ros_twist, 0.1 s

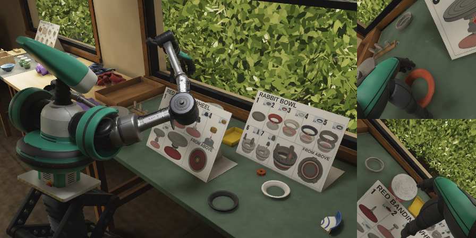R 537 -226 1151, 0 0 -100, 100 0 0, 96, tips 15 -12 123, 21 106 124, 4 106 125, -13 107 122, -28 104 102. L 419 24 816, 2 2 -100, -100 -5 -3, 96, tips 15 17 121, 21 -110 122, 4 -111 123, -13 -111 119, -28 -108 100. Base. Camera -704 -1101 1713, 72 52 -45, 56 -83 -6

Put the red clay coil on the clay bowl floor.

right_twist: {linear: {x: 0.000, y: 0.000, z: 0.000}, angular: {x: 0.00, y: 0.00, z: 0.00}}
right_gripper: {position: 0.096}
right_thumb: {thumb_x: 0.000, thumb_y: 0.000, thumb_z: 0.000}
right_index: {index_x: 0.000, index_y: 0.000, index_z: 0.000}
right_middle: {middle_x: 0.000, middle_y: 0.000, middle_z: 0.000}
right_ring: {ring_x: 0.000, ring_y: 0.000, ring_z: 0.000}
right_little: {little_x: 0.000, little_y: 0.000, little_z: 0.000}
left_twist: {linear: {x: -0.001, y: 0.003, z: -0.004}, angular: {x: 0.00, y: 0.00, z: 0.00}}
left_gripper: {position: 0.096}
left_thumb: {thumb_x: 0.000, thumb_y: 0.000, thumb_z: 0.000}
left_index: {index_x: -0.003, index_y: 0.011, index_z: 0.004}
left_middle: {middle_x: 0.000, middle_y: 0.009, middle_z: 0.009}
left_ring: {ring_x: 0.000, ring_y: 0.014, ring_z: 0.007}
left_little: {little_x: 0.000, little_y: 0.025, little_z: 0.021}
cmd_vel: {linear: {x: 0.000, y: 0.000}, angular: {z: 0.00}}
